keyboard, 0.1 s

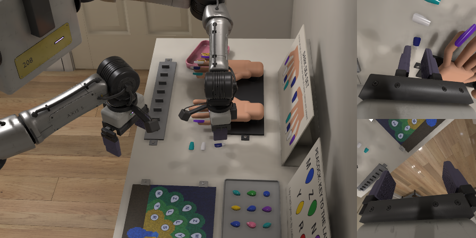R -178 957 1003, 0 100 0, -58 0 -81, 94. L 45 1178 1233, 0 100 0, -7 0 100, 23. Base. Camera 1232, -4 67 74, 100 6 0

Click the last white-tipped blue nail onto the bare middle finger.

L> f7
